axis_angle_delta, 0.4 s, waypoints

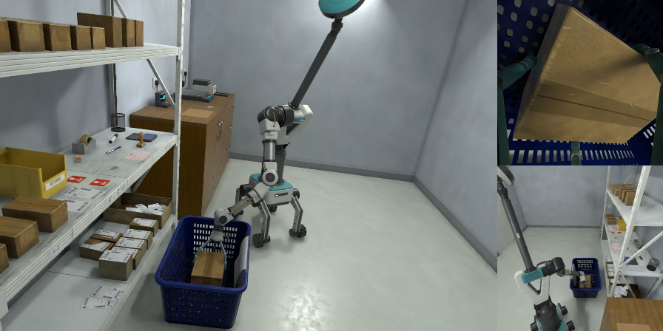R 372 -611 88, 23 -26 -94, 82 -47 33, 172, tips 0 -79 202, 87 39 198, -94 44 193. Base. Camera 1875 -1318 1355, -80 48 -35, 47 87 10

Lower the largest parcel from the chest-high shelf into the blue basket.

position: 0.0 -0.1 -0.1; rotation: -0.37 0.92 0.16 0.1; gripper: 17.5; thumb: 0.0 -0.4 0.1; index: 0.3 0.2 0.1; middle: -0.3 0.2 -0.2
